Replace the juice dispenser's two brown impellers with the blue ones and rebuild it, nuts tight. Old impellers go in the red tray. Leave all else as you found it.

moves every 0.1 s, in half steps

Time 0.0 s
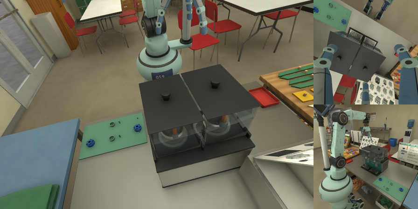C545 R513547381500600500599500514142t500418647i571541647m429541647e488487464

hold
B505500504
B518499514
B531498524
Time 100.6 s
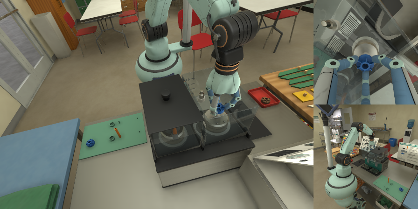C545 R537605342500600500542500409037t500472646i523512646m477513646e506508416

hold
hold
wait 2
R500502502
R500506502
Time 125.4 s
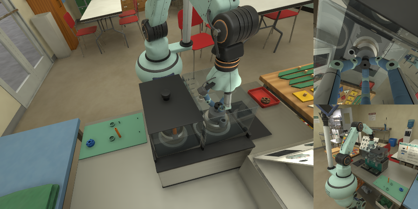C545 R537602342500600500488500599022t500480646i515509646m484509646e506507417

hold
R500502500
R500504500
R500506500
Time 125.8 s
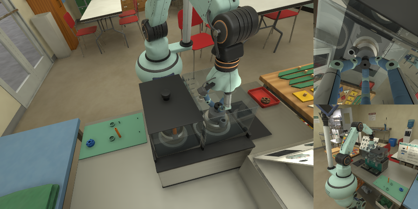C545 R537603342500600500488500599022t500480646i516508646m484509646e506507417

R500506500
R500506500
R500504500
R500504498
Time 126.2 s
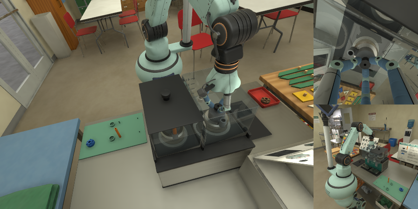C545 R537604342500600500488500599022t500480646i516508646m484509646e506508417

R500504498
R500506498i490492494m509492495
Rt500512495i488491493m511491494
Rt500513494i487490492m512490493
Ri487490492m513490492
R500502498
Rt500513494
R500500498
R498498498
R498500500
R500502500
R500504500
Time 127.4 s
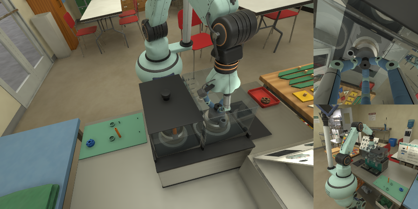C545 R537604342500600500488500599021t500481646i515508646m484509646e506508417

R500506500t500509496i492492496m508493496
Rt500511495i490491495m509491495
R498506500t500512495i489491494m511491494
R500504502t500514494i487490492m513490493
R502502502
R502504500
R502502500m512490493
R504500497
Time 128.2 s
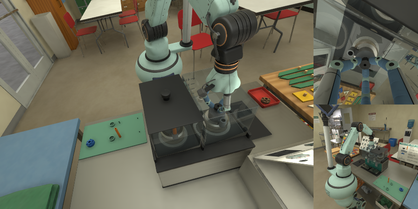C545 R537604342500600500488500599021t500480646i515508646m484509646e506508417

hold
R502498498
hold
R502502498
R500504498
R500506500
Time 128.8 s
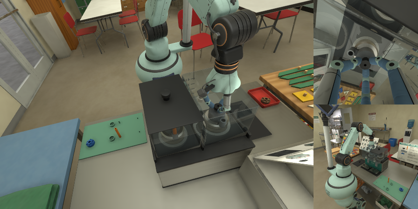C545 R537604342500600500488500599021t500481646i515509646m484509646e506508417

hold
R502506498
R499504496
R497502496
R500504500
hold
R500506500
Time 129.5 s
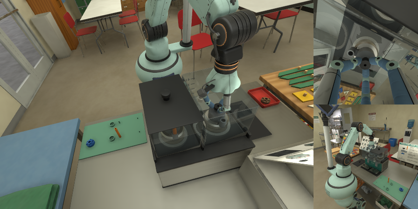C545 R537604342500600500488500599021t500481646i515509646m484509646e506508417

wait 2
R498506498
R496504501
R496502501
R496500501
R496500503
R498502502
R498504502
hold
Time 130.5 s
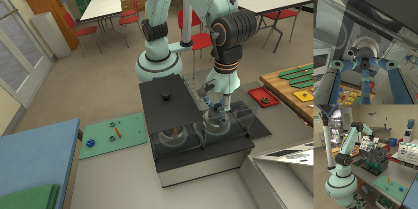C545 R537604342501600500488501599021t500480646i515508646m484509646e506507417

R500506500
R498506500
R499504504
R499502506
R499502504
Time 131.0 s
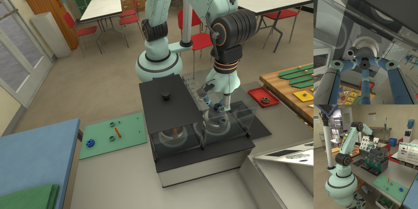C545 R537604342500600499488501599021t500480646i515508646m484508646e506507417

R501500504t500515493i488491494
hold
R501502504
R500504502
R500506502
R500506502
R501506504
R505504503
R505502503
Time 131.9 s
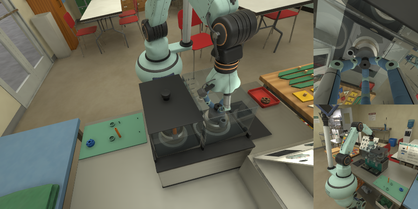C545 R537604342500600500488501599021t500480646i516508646m485508646e506507417

R500504502
hold
R500506502
hold
R500508502
R502506502
R506504499
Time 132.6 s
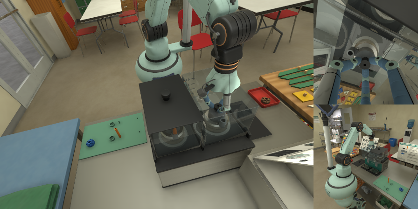C545 R537604342500600499488501599021t500480646i516508646m484508646e506508417

hold
R504502499i487489492m510490494
R504500497
R504502497
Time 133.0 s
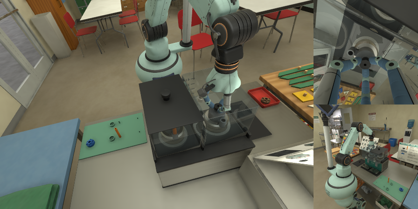C545 R537604342500600500488500599021t500480646i516508646m484509646e506508417

R502504500
hold
R502506500
R502506498
R503502495
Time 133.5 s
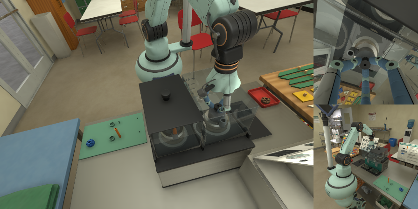C545 R537604342500600500488500599021t500480646i516508646m484509646e506508417

R502502498
R500504500
hold
R500506500
hold
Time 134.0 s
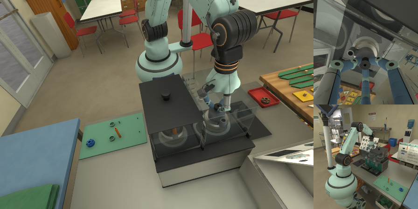C545 R537604342500600500488500599021t500480646i515508646m484509646e506508417

R502506498
R499504496
R499502494
R498502492
R497500496
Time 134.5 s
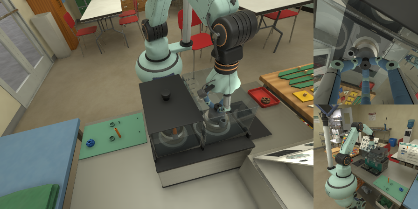C545 R537604342500600500488500599021t500481646i515509646m484510646e506508416

R498500500
R500504500
hold
R498506498
hold
R498504498t500514493i488489493m512489493
R496502499
R498502498
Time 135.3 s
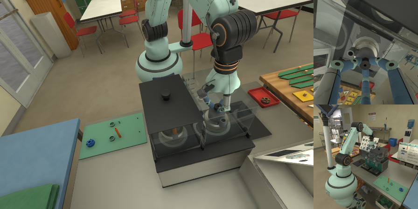C545 R537604342501600500488500599021t500481646i515509646m483509646e506508417

R498504500
R498506500
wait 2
R496504501
R496502501
R498504500
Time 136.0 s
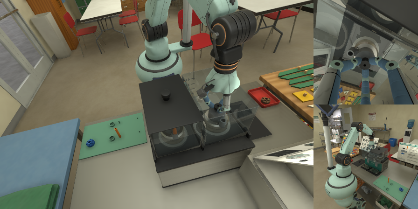C545 R537604342501600500488500599021t500480646i515508646m483509646e506508417

hold
R500506500
hold
R498506500
R496504503i490489493m513490493
R494502503
R494502503
R496500503
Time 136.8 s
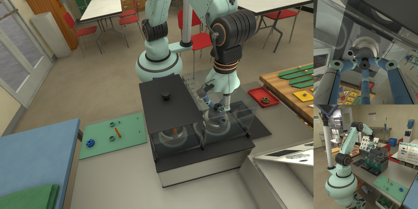C545 R537604342501600500488500599021t500480646i515508646m483508646e505507417

R498502502
R500504502
hold
R498506502
hold
R499504504
R499502506
R498502502
R498504500
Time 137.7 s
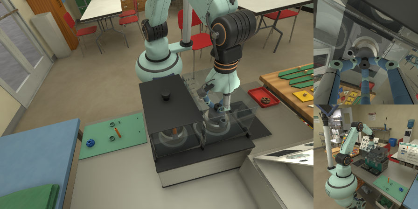C545 R537604342501600500488501599021t500479646i515507646m484508646e506507417

R498506500
hold
R500508502
R498506502
R501504504
hold
R500504502
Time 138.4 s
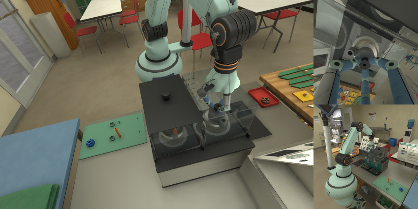C545 R537604342500600499488501599021t500479646i515507646m484508646e506507417

hold
R500506502
hold
R503504504
R505502503
R505504505i489490494m511492494
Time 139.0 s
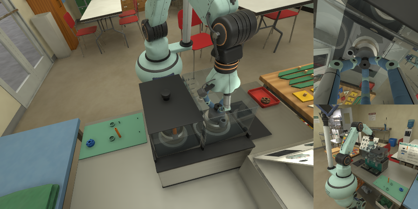C545 R537604342500600500488501599021t500479646i516507646m485508646e506507417

R507502503
R504500501
R502502502
R500504502
hold
R502506502
